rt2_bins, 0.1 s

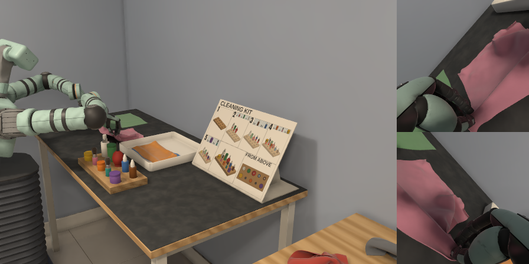R 558 -140 865, 1 0 -100, 100 -1 1, 0, tips 14 36 103, 18 47 105, 3 45 104. L 562 62 865, 2 0 -100, -100 1 -2, 0, tips 14 -36 103, 19 -47 105, 3 -44 104. Base. Camera -134 -1801 1461, 55 77 -32, 82 -58 0

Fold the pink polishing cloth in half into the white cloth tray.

0 124 128 126 127 129 128 255 128 128 128 128 128 128 128 128 128 124 128 125 128 128 128 255 128 128 128 128 128 128 128 128 128 128 128 128
